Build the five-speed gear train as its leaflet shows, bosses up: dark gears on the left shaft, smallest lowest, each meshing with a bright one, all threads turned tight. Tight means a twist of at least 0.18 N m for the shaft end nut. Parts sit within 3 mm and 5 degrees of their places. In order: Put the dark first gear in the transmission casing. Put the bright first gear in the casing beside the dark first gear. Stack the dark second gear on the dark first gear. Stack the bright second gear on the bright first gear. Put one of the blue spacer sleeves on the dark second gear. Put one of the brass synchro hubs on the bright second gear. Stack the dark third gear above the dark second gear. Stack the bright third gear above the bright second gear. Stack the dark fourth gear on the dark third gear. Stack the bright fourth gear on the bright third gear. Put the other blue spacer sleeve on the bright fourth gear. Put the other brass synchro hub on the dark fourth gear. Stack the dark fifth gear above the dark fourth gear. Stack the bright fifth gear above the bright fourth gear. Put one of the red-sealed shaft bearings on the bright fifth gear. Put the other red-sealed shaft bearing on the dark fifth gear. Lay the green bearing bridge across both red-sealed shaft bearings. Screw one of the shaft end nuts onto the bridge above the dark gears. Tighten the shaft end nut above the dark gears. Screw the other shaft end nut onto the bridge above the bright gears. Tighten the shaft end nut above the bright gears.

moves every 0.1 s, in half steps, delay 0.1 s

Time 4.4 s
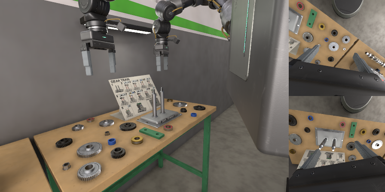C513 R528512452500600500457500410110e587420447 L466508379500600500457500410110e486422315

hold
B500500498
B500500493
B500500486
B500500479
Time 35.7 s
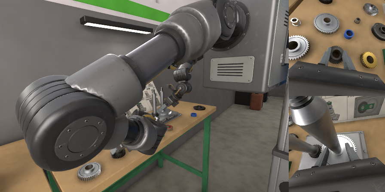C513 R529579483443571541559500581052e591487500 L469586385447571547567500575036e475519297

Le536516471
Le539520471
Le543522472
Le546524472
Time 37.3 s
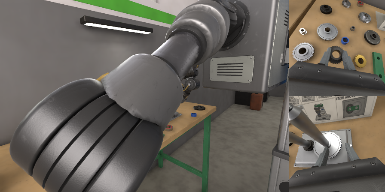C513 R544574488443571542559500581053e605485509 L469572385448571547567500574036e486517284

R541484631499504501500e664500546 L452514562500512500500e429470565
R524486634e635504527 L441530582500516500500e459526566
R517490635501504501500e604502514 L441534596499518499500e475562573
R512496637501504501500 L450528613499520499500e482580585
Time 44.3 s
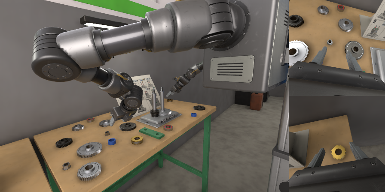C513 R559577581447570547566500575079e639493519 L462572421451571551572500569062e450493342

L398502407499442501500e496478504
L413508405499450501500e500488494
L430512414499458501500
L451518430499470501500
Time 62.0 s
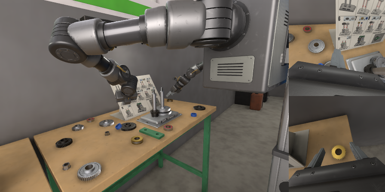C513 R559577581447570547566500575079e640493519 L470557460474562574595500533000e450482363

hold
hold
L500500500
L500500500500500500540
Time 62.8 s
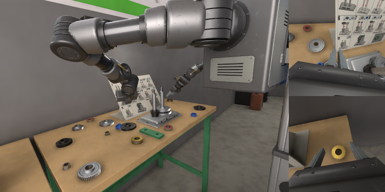C513 R559577581447570547566500575079e640493519 L470558459472564572593500537015e450481365

L493520479480450489532
L488518480479444488500e549462628
L488518480480442486500e553468621
L487518479480438483500
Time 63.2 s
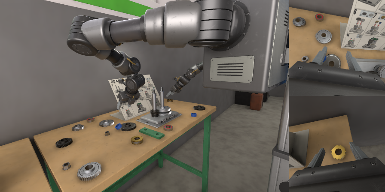C513 R559577581447571547566500575079e640493519 L469563455459574553578499563061e455476384

L490518479483438481500
L490518479484438479500
L491520478487440476500e526488542
L491520478490440476500e519482527
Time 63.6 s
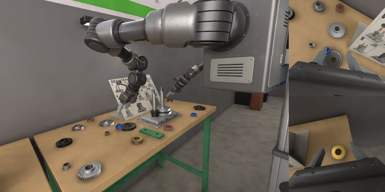C513 R559577581447570547566500575079e640493519 L467566451453584526547499588061e463473399

L491518480492442476500
L490520479494442475500
L487522482498446476500
L488526483501450476500
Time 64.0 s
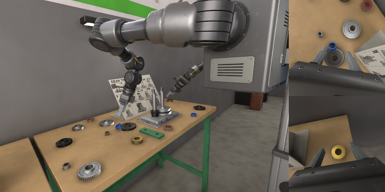C513 R559577581447570547566500575079e640493519 L465570447462592503508500600061e465473402

L491524486501460482500
L493520490501472487500
L496512496503486494500
L499506499501494499500
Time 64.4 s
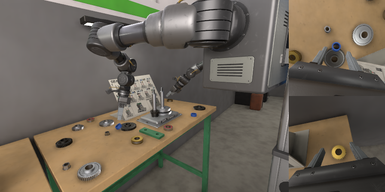C513 R559577581447571547566500575079e640493519 L463575444475597494480500598061e463477400

hold
L500498500500500500500
hold
L499504499
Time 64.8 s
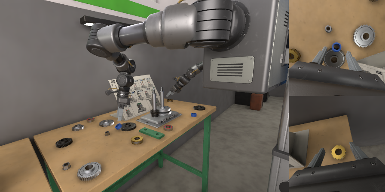C513 R559577581447570547566500575079e640493519 L463575444476597494477500597061e463478399

L496518499
L491532497500500500489
L489546497
L489550495
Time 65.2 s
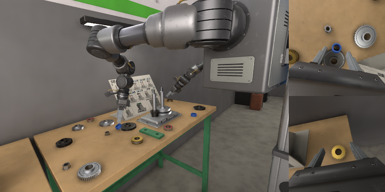C513 R559577581447570547566500575079e640493519 L462578444476597494477500597060e463480399

L490544496500502500500
L491530497
L496514499
hold
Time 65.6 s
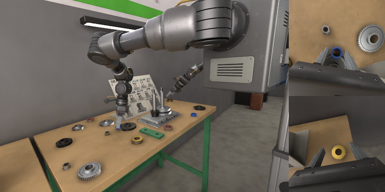C513 R559577581447571547566500575079e640493519 L460587443476597494478500598050e463486399

hold
L500500500500500500460
L500500500500500500460
L500500500500500500460
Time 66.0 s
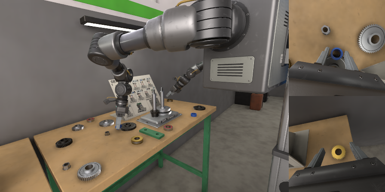C513 R559577581447570547566500575079e640493519 L460587443476597494478500598040e463486399

L501500499500500500490
L500498500500500500490
L500482500500500500490
L500462500e497466497
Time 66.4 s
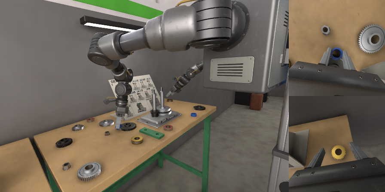C513 R559577581447571547566500575079e640493519 L459587443476597494478500598035e463486399

L503430500500502500500
L503402500500508503500
L516388504499522507500e501416496
L531388508497538514500e516402510
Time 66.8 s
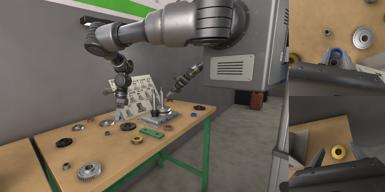C513 R559578581447571547566500575079e639493519 L460573444474597496482499598035e462477398

L548402513497548517500e526408519
L557418522499550518500e536410526
L560432524502550518500e542424532
L560440527503550520500e542434529
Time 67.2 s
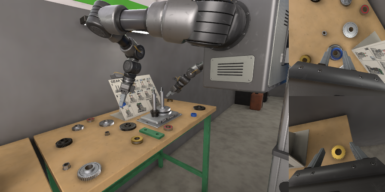C513 R559577581447570547566500575079e640493519 L469554447463593505514500599035e466459400

L559444529505550518500
L559448531506552517500
L557452533509552517500
L559454534510550515500
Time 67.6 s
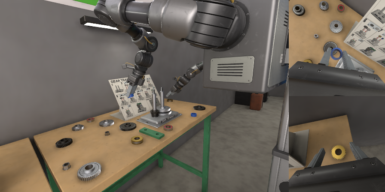C513 R559577581447570547566500575079e640493519 L481544453457587523547500588035e473448405

L563456536512550514500
L567460537512552514500
L573468540514552514500
L577474541516550512500e522490518
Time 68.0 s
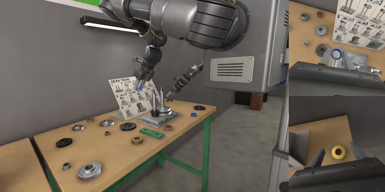C513 R559577581447570547566500575079e640493519 L493535460460580544574500567035e478443407

L583484541514548508500e520502522
L586494541514546508500e520512528
L574506533511536505500
L556512523509524503500
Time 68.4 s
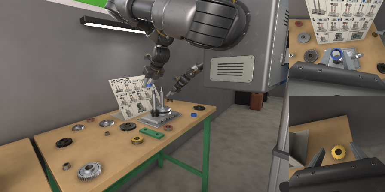C513 R559577581447570547566500575079e640493519 L510533468472573562592501540035e482443412

L531510514506512500500
hold
hold
hold
